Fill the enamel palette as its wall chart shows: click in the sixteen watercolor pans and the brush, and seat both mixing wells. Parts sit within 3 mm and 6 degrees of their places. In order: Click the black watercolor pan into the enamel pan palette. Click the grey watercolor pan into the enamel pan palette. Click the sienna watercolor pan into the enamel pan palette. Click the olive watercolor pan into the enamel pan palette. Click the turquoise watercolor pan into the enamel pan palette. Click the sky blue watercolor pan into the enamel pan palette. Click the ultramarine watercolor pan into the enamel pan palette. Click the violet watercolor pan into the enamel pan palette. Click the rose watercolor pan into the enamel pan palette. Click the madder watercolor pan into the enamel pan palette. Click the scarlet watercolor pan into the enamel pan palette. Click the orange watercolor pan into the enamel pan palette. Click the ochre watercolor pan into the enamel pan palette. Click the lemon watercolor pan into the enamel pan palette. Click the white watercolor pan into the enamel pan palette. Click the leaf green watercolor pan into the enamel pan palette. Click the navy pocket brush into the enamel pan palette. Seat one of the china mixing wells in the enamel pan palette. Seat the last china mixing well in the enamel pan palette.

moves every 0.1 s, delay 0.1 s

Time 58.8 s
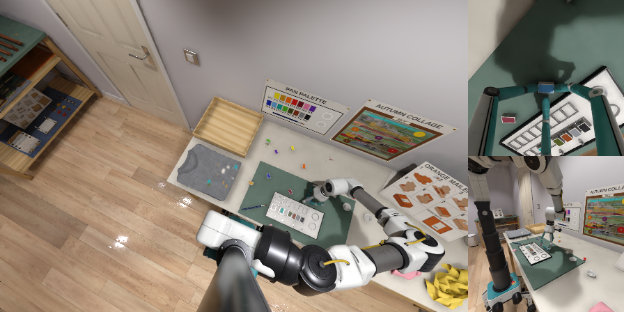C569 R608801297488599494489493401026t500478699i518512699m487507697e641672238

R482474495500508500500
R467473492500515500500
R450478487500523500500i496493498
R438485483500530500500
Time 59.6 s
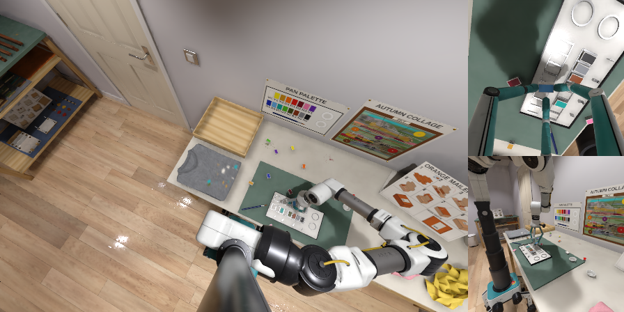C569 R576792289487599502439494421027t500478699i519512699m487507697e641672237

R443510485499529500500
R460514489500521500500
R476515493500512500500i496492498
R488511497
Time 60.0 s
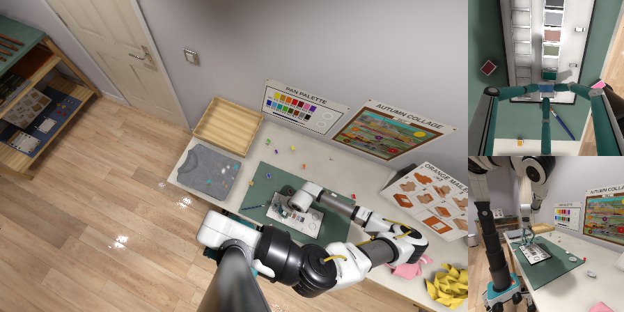C569 R561796285488599505420493440027t500478699i519511699m487507697e638682243

R495506498500502500500
hold
hold
hold
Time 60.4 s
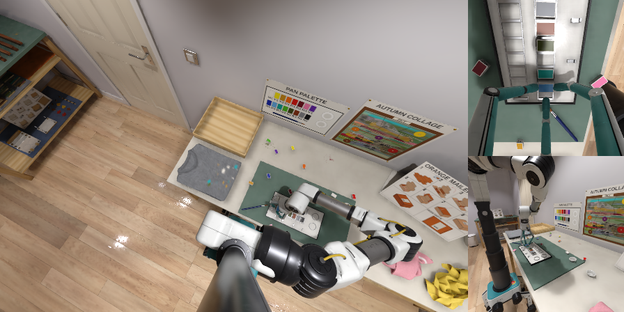C569 R560797285488599506419493442027t500478699i519511699m487507697e638683243

R499501500500501499500
R500503501
R499504501500501499500
R499504500t500503500i497495499
R499503499t500501500i499498500
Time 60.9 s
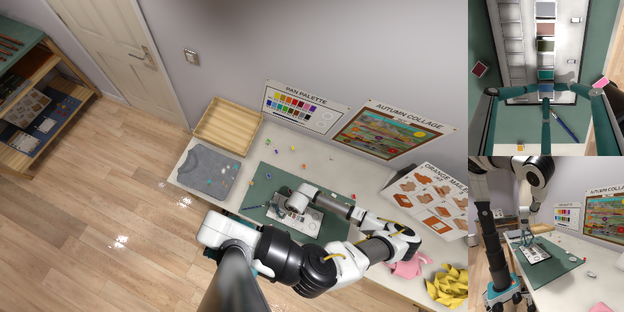C569 R561798285488599506418494443027t500478699i520511699m487507697e637684244

R499502499t500499500i501500500
Ri501501500m499501500
R499498500t500498500i502501500m498501500
R499493500t500498500i502501500m497502500
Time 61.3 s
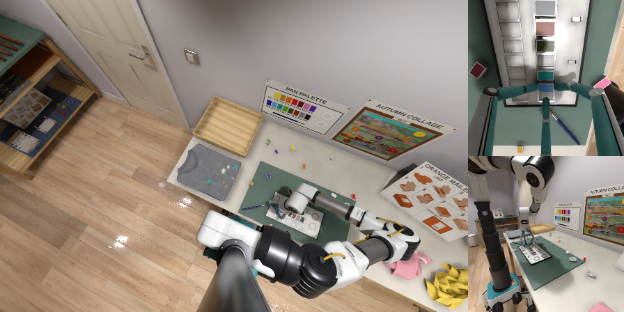C569 R560799285488599506418494443029t500476699i521512699m487507697e637684244

R500488499t500499500i501500500m499501500
R502489498t500501500m495503501e504490495
R504493497i498499500m498501502
R503497497t500507500i493496500m503498502
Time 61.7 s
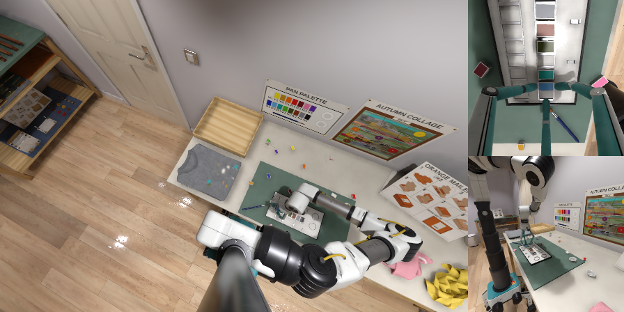C569 R561797285489599506418494443033t500475699i522512699m484509697e638683243

R502501498t500511500i490494500m508495501
R500504499t500511500i490494500m509495500
R500508499t500509500i496498500m504497500
R500510499t500504500i496498500m503498500
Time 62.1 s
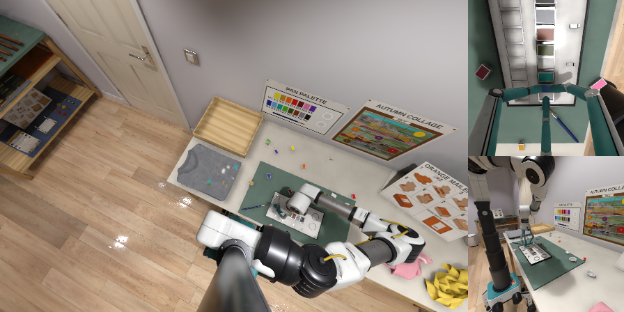C569 R562797284488599506418494443013t500487699i512507699m491506699e638682243

R500512499t500503500i496498500
R499511499
R499511499i497497501
Rt500501501
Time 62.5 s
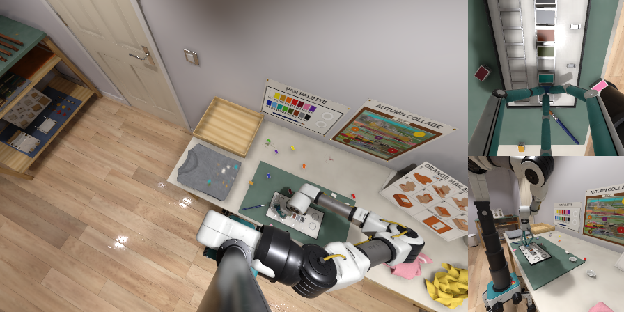C569 R563798285489599506418494443009t500490699i512508699m492504699e639682243

hold
Rt500498501i501499501
Rt500502499i496496499m505497498
R498507499t500503499i494495498m507496497
R498499499
R497493501t500502500i496496500m502499499
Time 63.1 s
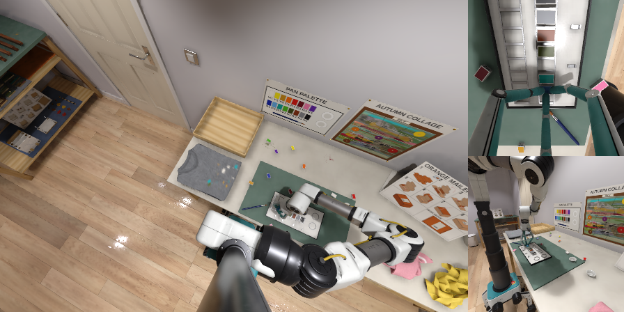C569 R563798285489599506418494443006t500491698i511508698m496502698e638683243

R495488503500499501500t500497501i502501501m496502501
R493484513500496500500t500492502i507503502m490506502
R491483527500491500500t500485502i512507502m483509502e498492522
R487485544500487500500t500494501i505503501m492505501e493494538
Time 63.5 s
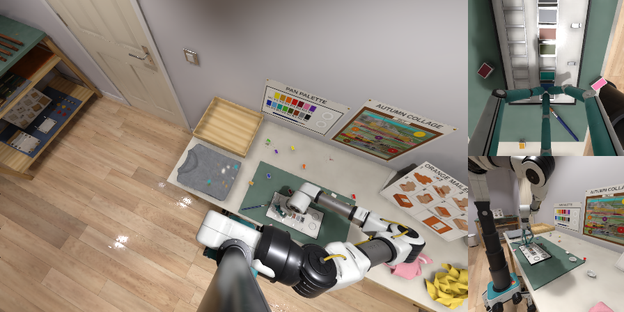C569 R562795286488599505419494442008t500488699i510506698m493504698e638682243

R484489557500482500500t500494500i506504500m493504500e488496548
R482493565500480500500t500492500i508504500m492505500e483499553
R481496569500479500500t500488500i511506500m489506500e479500554
R481499569500478501500e475502553
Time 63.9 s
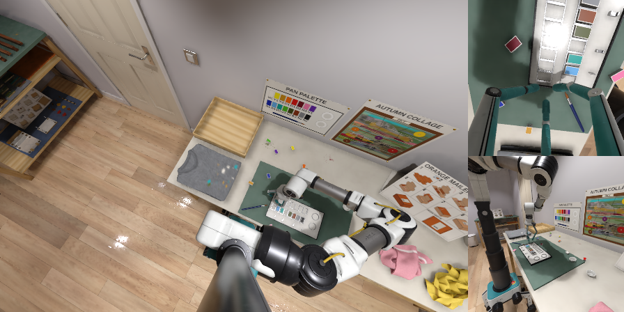C569 R557792305488599503433494426039t500474700i522513699m478513699e632681263

R482501568500478501500e472503550
R484505562501480501500
R486509552501484500500
R489512537501489500500
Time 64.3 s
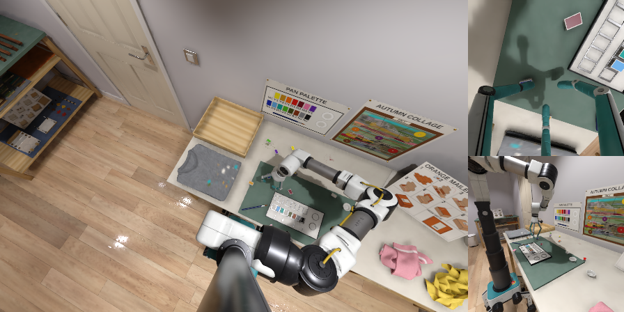C569 R551792327486599499453492412051t500468700i528516699m472516699e622683279

R493513521501493500500
R497510509
R499506502
hold
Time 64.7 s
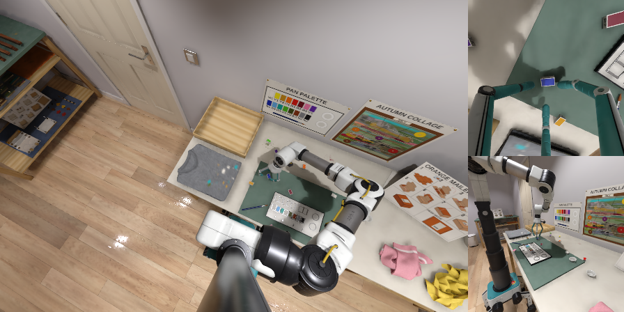C569 R550796334486599498460492408051t500468700i528516699m472516699e619685282

hold
hold
R499501498500498500500
R499503496500495500500
R499506495500493500500
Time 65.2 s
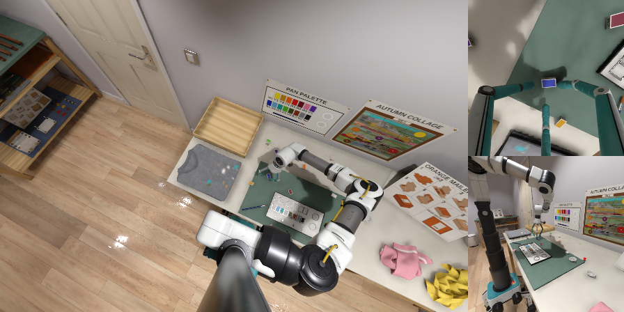C569 R550797334486599498461493408051t500468700i528516699m472516699e619685282

R499508495500493500500t500502500i498499500m502499500
R499509496t500505499i495497499m506497499
R499508498t500503500i498499500m502499500
R499506499t500506500i495497500m505497500
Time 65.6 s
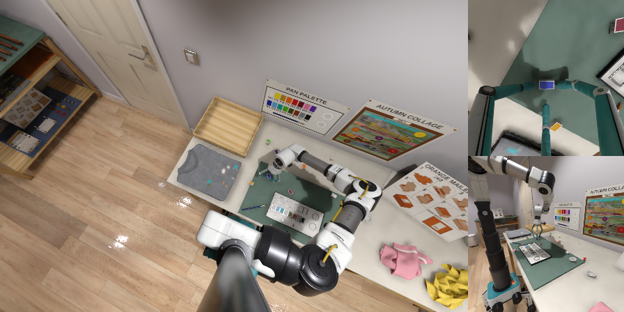C569 R550800333486599497468493405044t500471699i525514699m476514699e618687282

R499504499t500510500i492495500m508495500
Rt500503499i496498499m504498499
Rt500505498i493496498m507496498
hold
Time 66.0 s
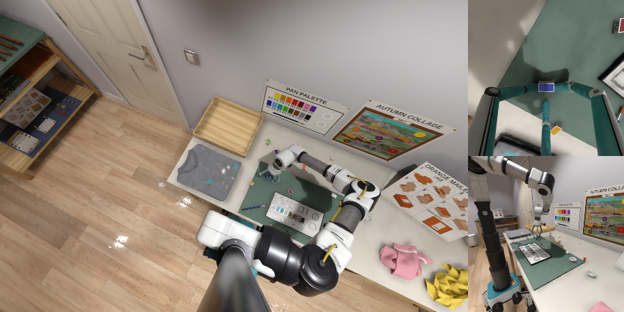C569 R550802333486599497468493405032t500477699i520512699m482510699e618688282

R499499500t500506499i494495499m505497499
hold
Ri496494499
hold
Ri496493498
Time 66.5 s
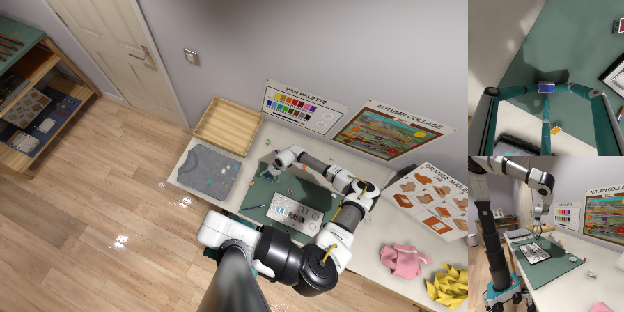C569 R550802333486599497468493405027t500478699i519513699m487507697e618688282

hold
R499500500
hold
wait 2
R499493499
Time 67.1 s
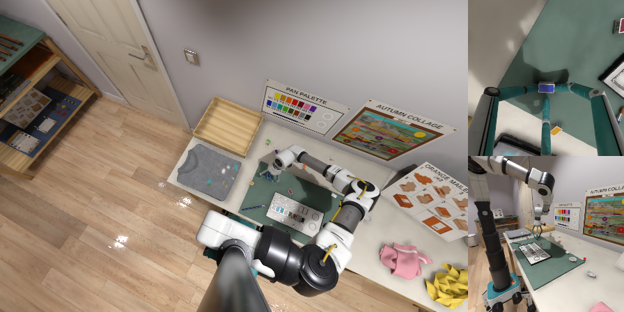C569 R550802333486599497468493405027t500478699i519512699m487507697e618688282

R499486497
R500477489501504500500
R501473478500508499500i496492498
R503475461500515500500
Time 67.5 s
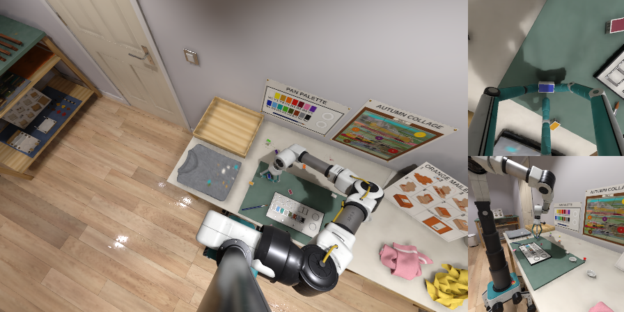C569 R550797331486599498466493406027t500478699i519512699m487507697e619686281

R504481447500521500500e528488465
R505489436500525500500
R505494431499526500500
R506499430499527500500
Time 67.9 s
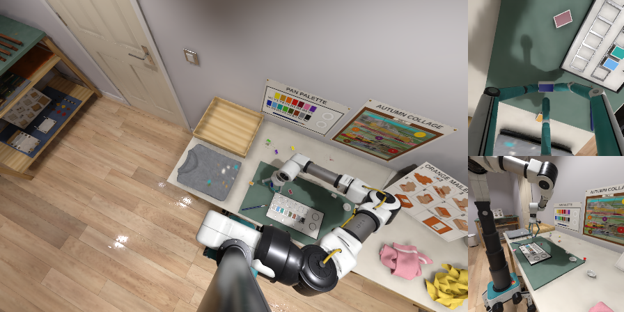C569 R552791311487599502442494419027t500478699i519511699m487507697e630682267

R506503432499526500500
R505508441500523500500e515504454
R503513453499518500500
R501515471499512500500
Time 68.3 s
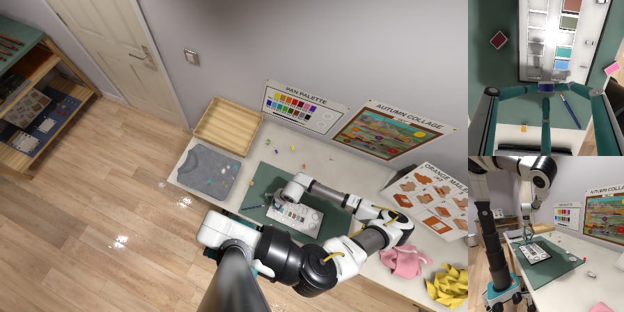C569 R554793293487599505424494436027t500478699i519511699m487507697e635683255

R500514484
R499509493
hold
hold
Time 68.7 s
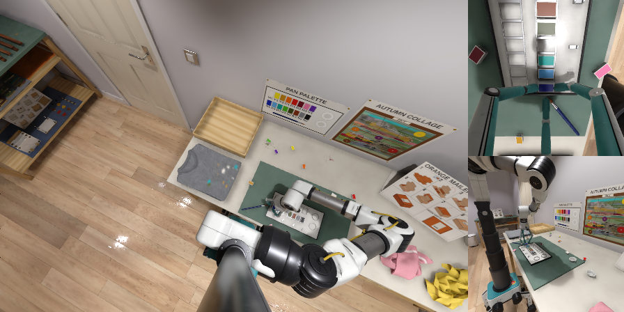C569 R555798288487599506419493442027t500478699i519511699m487507697e635686250

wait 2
R499501500
R499502501
R498504501
R498504500t500503499i497495499
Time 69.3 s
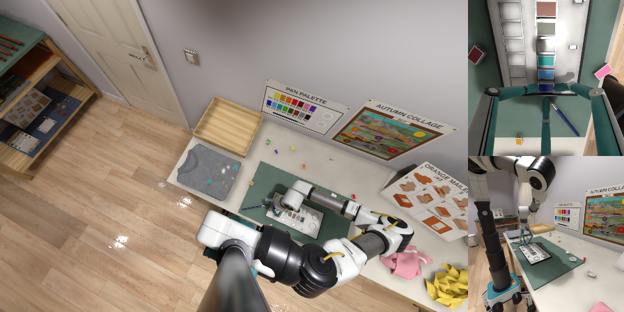C569 R555798288487599505419493442027t500478699i519511699m487507697e635686250

R498503499t500501500i499498500
R499502499t500499500i501500500
Rt500499500i501501500m499501500
R499499500t500498500i502501500m498501500
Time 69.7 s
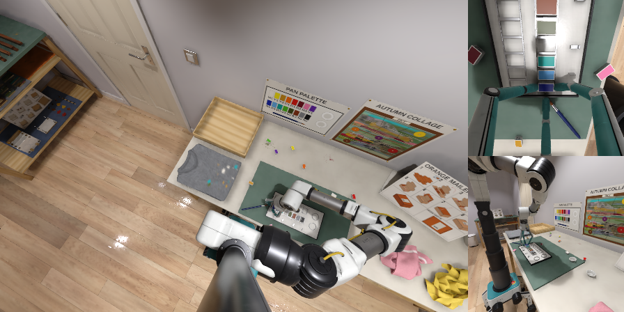C569 R555800288487599505419493442028t500477699i520512699m487507697e635687250

R499493500t500498500i503501500m497502500
R499488499t500499500i501500500m499501500
R502488498m496502501
R505493496t500502500i499499500m498501502
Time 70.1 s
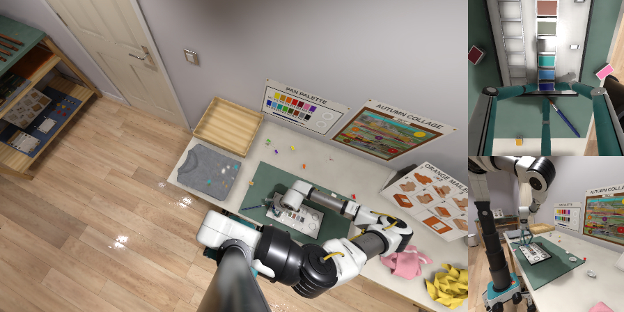C569 R555798288487599505419493442033t500475699i522513699m485509697e635686250

R505497497t500507500i494496500m503498502
R502500498t500511500i491495500m508495501
R500504499t500511500i491495500m509495500
R499508499t500509500i491495500m504498500
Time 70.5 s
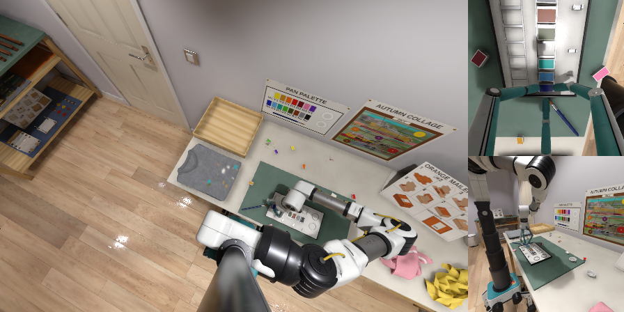C569 R556797287487599505419493442019t500484699i515509699m488507699e636685248

R500510499t500504500i497498500m503499500
R500512498t500503501i497498501
R499512499i498498501m501499500
R499511498t500501501
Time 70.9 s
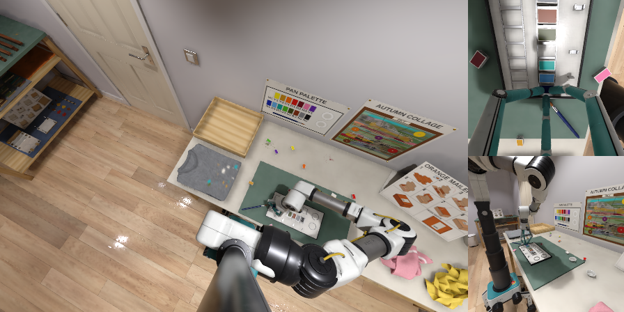C569 R557798288488599506419493442008t500490699i510508698m492505699e636685248

hold
hold
R498504498e501499499
R498497499t500494501i503499501m495503500e502495499
R498492503t500491501i506501501m493504500
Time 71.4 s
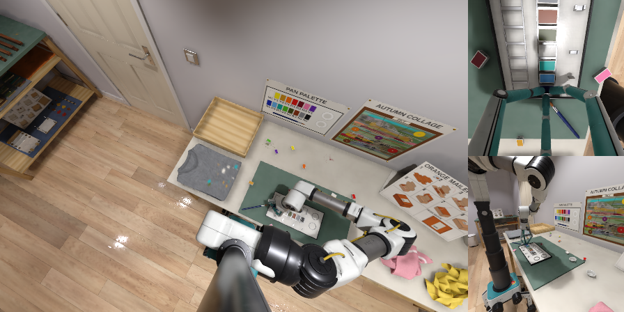C569 R557798287488599506419493442008t500490699i509507699m492505699e636685249

R499487509500498500500t500493501i504500501m497502500
R500483525501494500500t500493500i506503500m495503500
R502483541500490500500t500498500i502502500m497502500
R504486560500486500500t500494500i506504500m493504500e494487535
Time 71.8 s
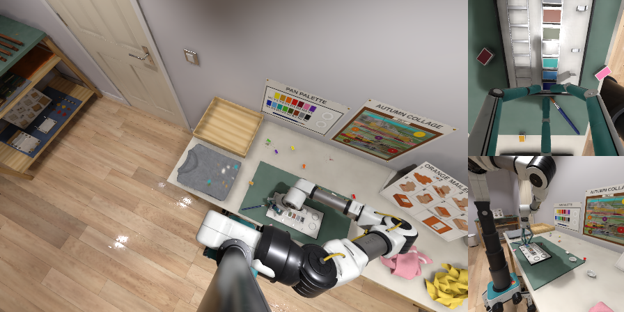C569 R557794292488599505421493439023t500481700i516509700m485509699e636683252

R505489573500483500500t500490500i509506500m490506500
R506491581500481500500t500488500i511506500m489506500
R506493583500481500500
R506495583501481500500
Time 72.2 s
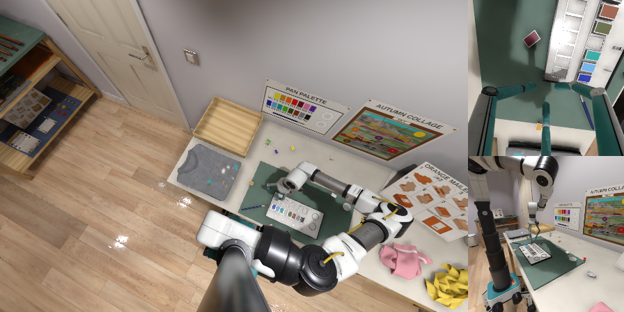C569 R559791315487599502435493425048t500469700i526515700m474515699e631680267

R506498583501481500500
R507500583501481500500e469503545
R507501583501481500500
R507502582501481500500
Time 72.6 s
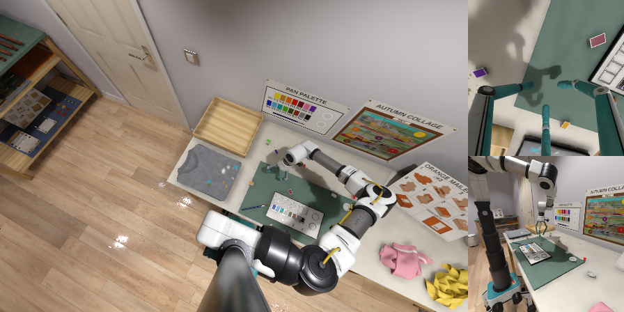C569 R562790343486599499453492412052t500467700i528516700m472516699e620681283

R506505578501481500500
R506509567501484500500
R504513553502487500500
R503514533502492499500
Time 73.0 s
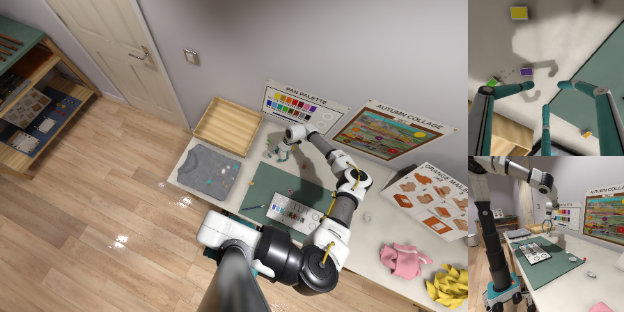C569 R564793368486599495472491404052t500467700i528516700m472516699e604685296

R502513516
R501509505
hold
hold
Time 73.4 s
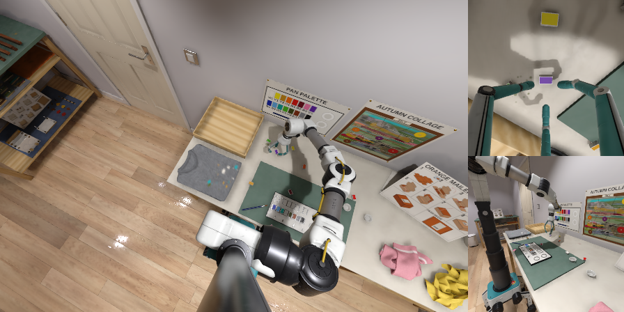C569 R565797374487599496477493403052t500467700i528516700m472516699e599688299

hold
hold
R499506499
R499512499t500503500i498499500m502499500
R499517499500499500500t500505499i494497499m505497499
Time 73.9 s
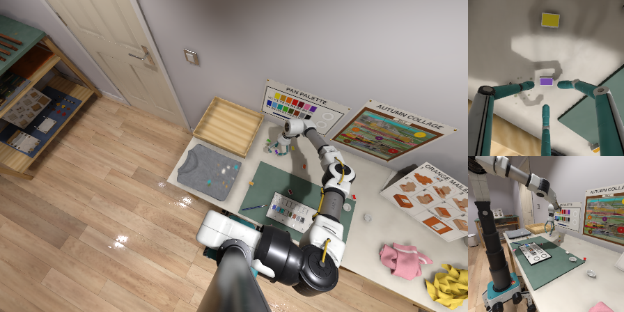C569 R566797374487599496477493403052t500467700i528516700m472516699e599688299

R499516499t500503500i498499500m502499500
R499512499t500506500i495497500m505497500
R499507499t500510500i492495500m508495500
Rt500503499i495497499m504498499
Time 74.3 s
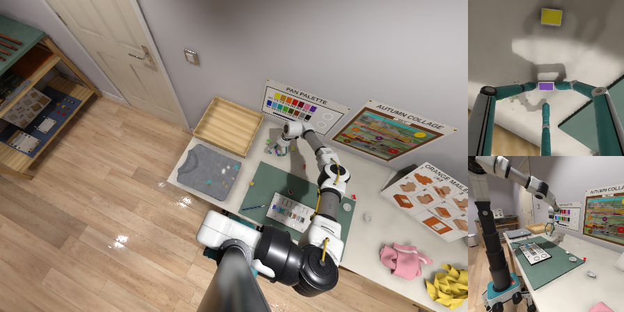C569 R566803374487599496478493403040t500474700i523513700m477513699e595692299

Rt500505498i492496498m507496498
Ri493495498
Rt500507499m505497499
Ri496494499
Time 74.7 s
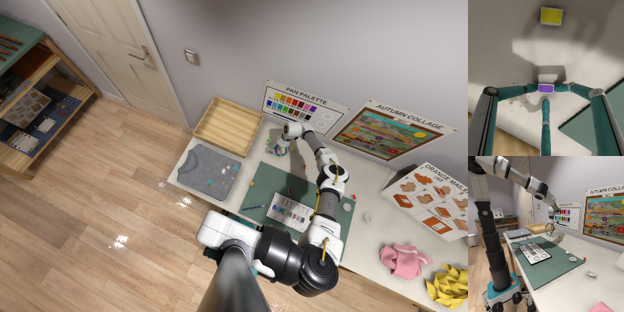C569 R566804374487599496478493403029t500477699i518512699m484509698e595692299

Ri496493498
R498495499t500505499i496492498
R499489499
R501480493500502500500
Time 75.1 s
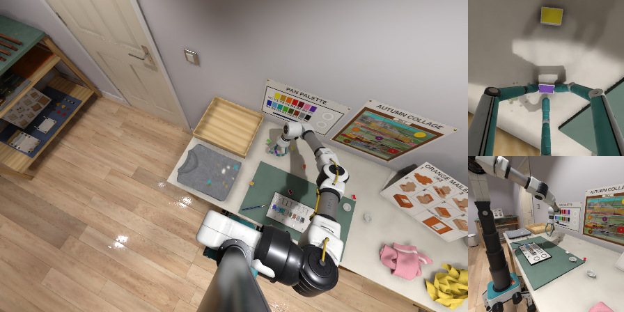C569 R566804374487599496478493403027t500478699i518513699m486508697e595692299

R506471482500504500500
R513467465500508500500
R519470446500512500500
R524477431500515500500
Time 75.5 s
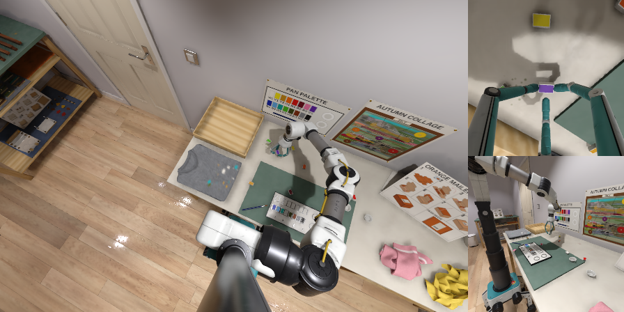C569 R568796369487599497474494404027t500478699i518512699m486508697e605686295

R527485422499516501500
R528490419499517501500
R528494418499518501500
R528497418499518501500e541484429
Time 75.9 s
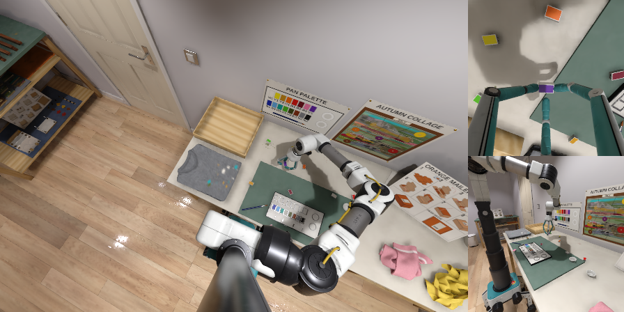C569 R576790346487599500457494410027t500478699i518512699m487508697e626680276

R528499418499518500500i496492498
R529500418499518500500
R528502419499518500500
R528503419499517501500
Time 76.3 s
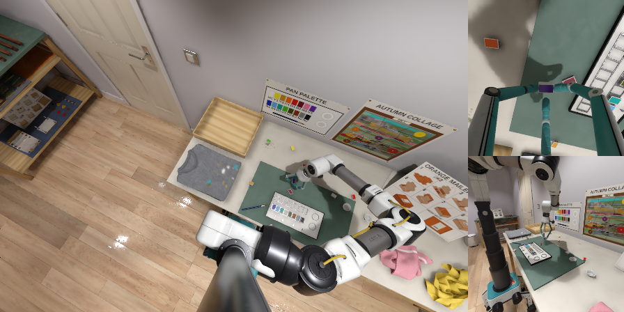C569 R587790316487599503437494423027t500478699i519512699m487508697e640673245

R528505420499517501500
R525508427499516500500
R521512439499513500500
R515515456499509500500
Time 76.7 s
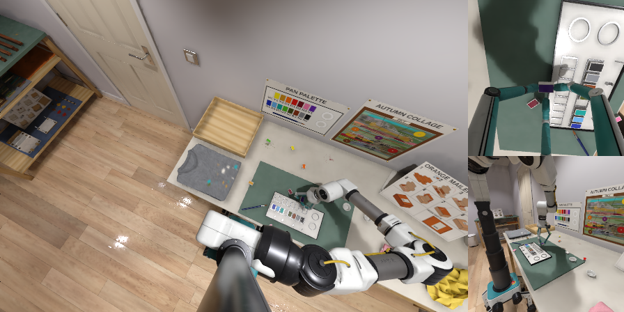C569 R597792291487599506423494437027t500478699i519512699m487508697e643669222

R508515474499505500500
R503512488
hold
hold
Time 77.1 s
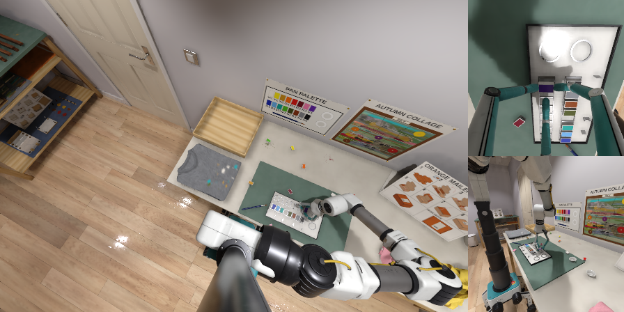C569 R600797282487599506419493442027t500478699i519511699m487508697e642669218

hold
hold
R499500500
R499501500501499499500
R499502500
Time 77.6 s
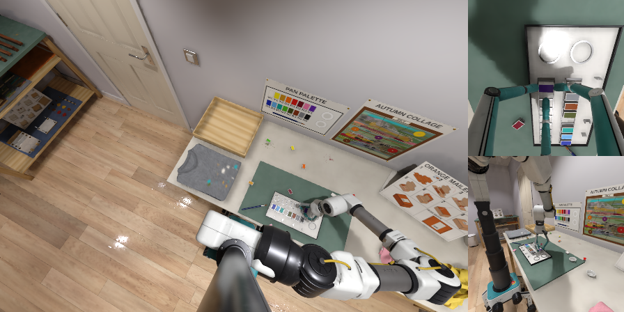C569 R600798282488599506419493441027t500478699i519511699m487508697e642669218

R498503499t500504499i496494499
R498503499500500500500t500501500i499498500
R499502500t500499500i501500500
R499500500t500498500i501500500m499501500
